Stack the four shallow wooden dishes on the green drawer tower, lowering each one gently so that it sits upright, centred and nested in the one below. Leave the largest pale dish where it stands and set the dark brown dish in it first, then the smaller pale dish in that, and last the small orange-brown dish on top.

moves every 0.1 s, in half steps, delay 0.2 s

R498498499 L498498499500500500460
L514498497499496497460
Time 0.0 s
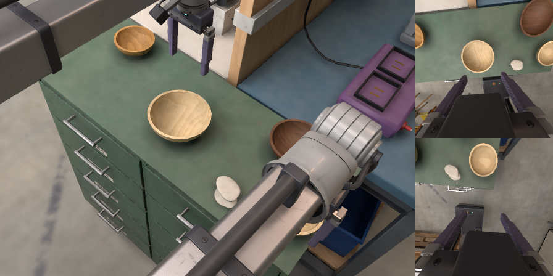C553 R547644317500600500577500436080e530582298 L503644410500600500577500436080e487582391

L538498492499488497460
L566498487498480495500
L589498486497474492500
L606496482496470489460
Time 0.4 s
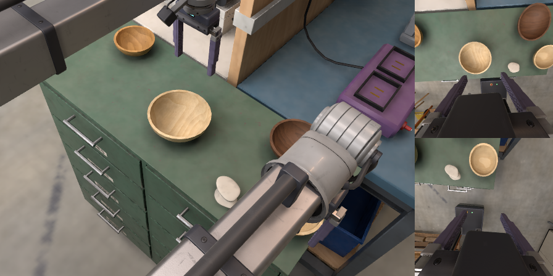C553 R547644317500600500577500436080e530582298 L512644408503600499583497444069e492582390

L613496481497466488465
L617496480497464488500
L617494480495464487500
L612494483494466489500
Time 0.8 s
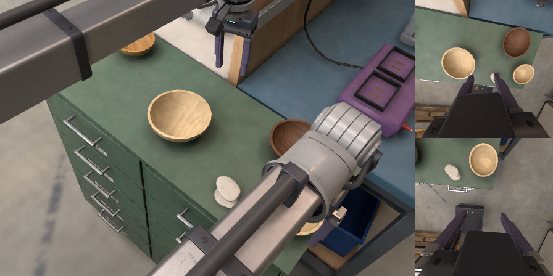C553 R547644317500600500577500436080e530582298 L533644405510600498592490463038e509582389

L603494483496470489500
L584494486497474492500
L566494487499480493500
L544494493498486495500
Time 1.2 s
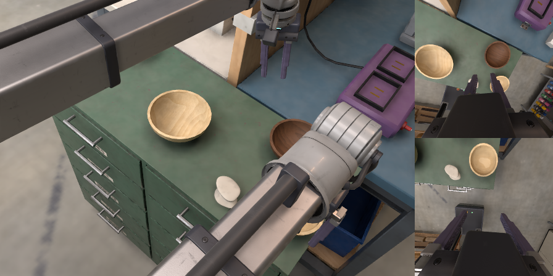C553 R547645317500600500577500436080e530582298 L556644402517598498597483486030e524582387

L527496494500492496500
L510496498
hold
hold
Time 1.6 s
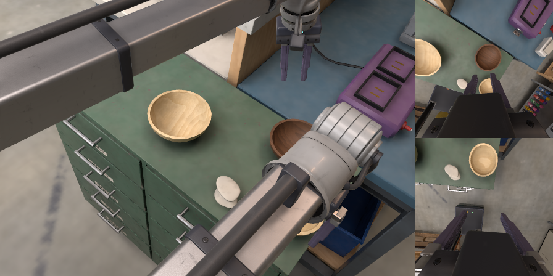C553 R547645317500600500577500436080e530582298 L561643401519598498598481491030e529582386

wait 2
R498500499 L498500499
R498508499e500510500 L499508497e500510500
R498518499e500522500 L499518497e500522500
R498530499e500532500 L498530499e500532500
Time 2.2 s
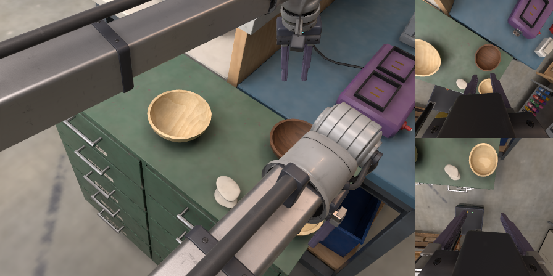C553 R547645317500600500577500436080e530582298 L561644401520598499598480491030e529582386

R498540499e500540500 L498540499e501540503
R498548499e500546500 L498548499e502546501
R498556499e500548500 L498556499e506548501
R499558497e500548500 L498558499e506548501
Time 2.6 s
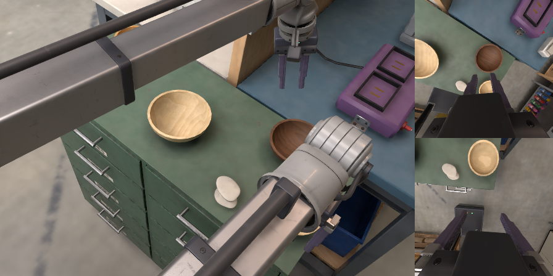C553 R547654317500600500577500436080e530590298 L561653401519598499598481491030e529590386

R499556497e500546500 L498556499e504546502
R498558499e500546500 L498556499e502546501
R498558499e500546500 L498556499e502546501
R498556499e500546500 L498556499e502546501
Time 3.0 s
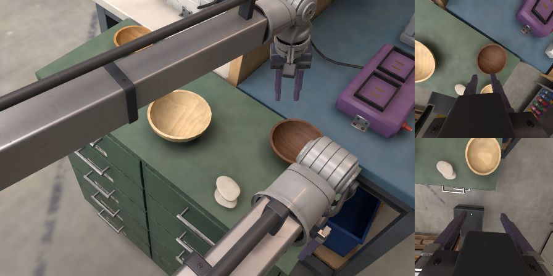C553 R547663316500600500577500436080e530600298 L561662401518598499598481491030e530600386

R500556500e500546500 L498554499e502546501
R500558500e500546500 L498558499e502546501
R498558499e500546500 L498556499e502546501
R498556499e498546499 L498556499e502546501
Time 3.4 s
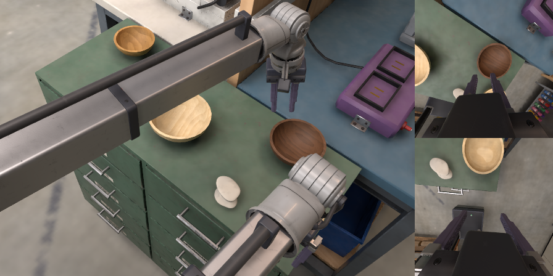C553 R547673317500600500577500436080e530610298 L561672401519598499598481491030e530610386

R498558499e500546500 L499556497e502546501
R498558499e500546500 L500558500e502546501
R498558499e500546500 L500556500e502546501
R498556499e500548500 L498556499e500548500
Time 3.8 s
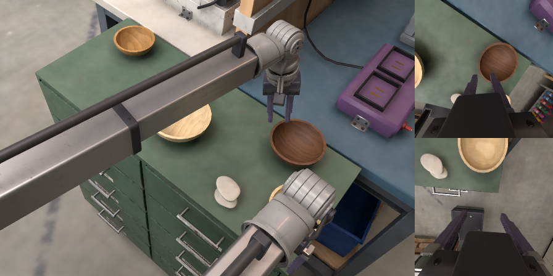C553 R547683317500600500577500436080e530620298 L561682401518598499598481491030e530620386

R498558499e500546500 L498556499e500546500
R498556499e500546500 L498554499e500546500
R498552499e500546500 L498552499e499546502
R498546499e500546500 L498544499e496546500
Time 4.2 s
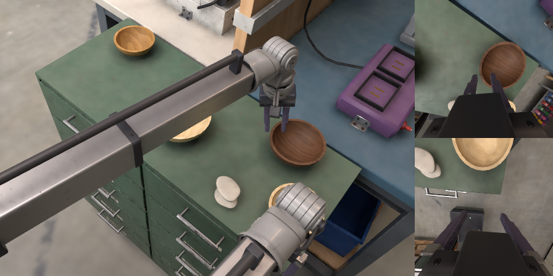C553 R547694317500600500577500436080e530630298 L561693401519598499598481491030e530630386

R498534499e500536500 L498532499e497536501
R498518499e500520500 L498518499e497520501
hold
hold
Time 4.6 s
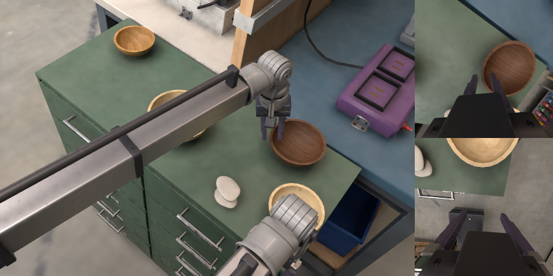C553 R547701317500600500577500436080e530638298 L561700401520598498598480491030e529638386

hold
hold
L498498499500500500470
hold
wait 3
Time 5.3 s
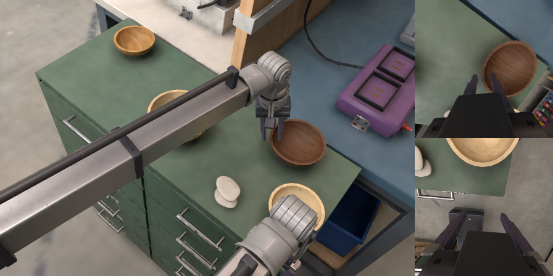C553 R547701317500600500577500436080e530638298 L561700401519598498598481491026e529638386

hold
hold
hold
hold
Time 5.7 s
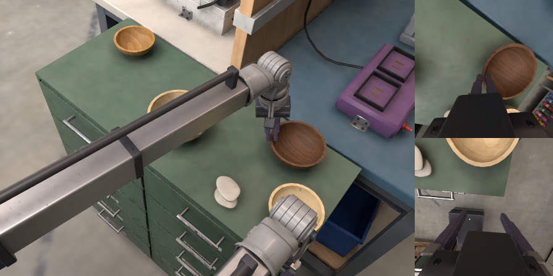C553 R547701317500600500577500436080e530638298 L561700401519598499598481491008e529638386

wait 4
L499498497
hold
hold
hold
R499496497 L498496499
R499486497e500488500 L498486499e499488502
R498470499e500472500 L498468499e499472502
R498452499e500458500 L498450499e496458500
R498440499e500452500 L498438499e493452501
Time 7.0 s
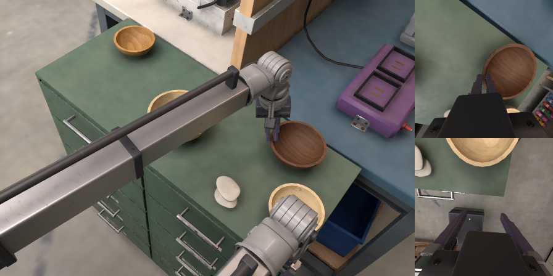C553 R547698316500600500577500436080e530636298 L561697401519598498598481491008e529636386

R498436499e500452500 L498434499e491452501
R500438500e500452500 L498436499500500500500e494452499
R498438499e500454500 L498438499e497454501
R498442499e500454500 L498442499e502454501
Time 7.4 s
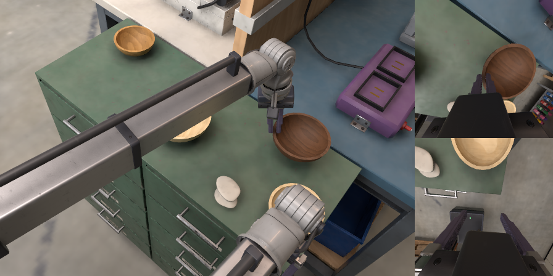C553 R547688317500600500577500436080e530625298 L561687401521598498597479491008e528625386

R498454499e500458500 L498454499e504458500
hold
hold
hold
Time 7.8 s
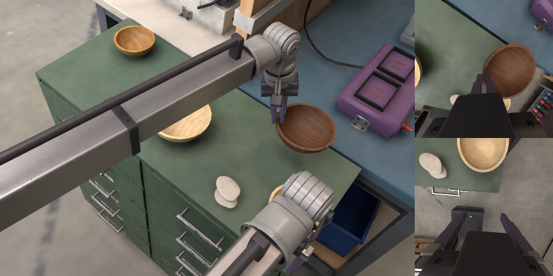C553 R547680317500600500577500436080e530617298 L561679401520598498598480491008e529617386

hold
hold
L476496501500492500500
L450496500500486500500
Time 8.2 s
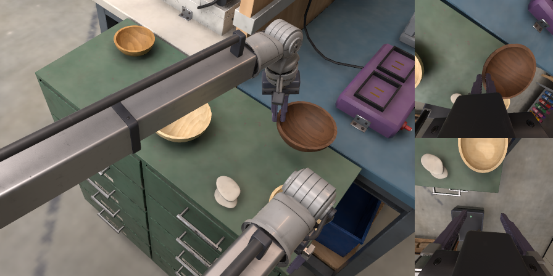C553 R547680317500600500577500436080e530618298 L561679401520598498598480491008e529618386

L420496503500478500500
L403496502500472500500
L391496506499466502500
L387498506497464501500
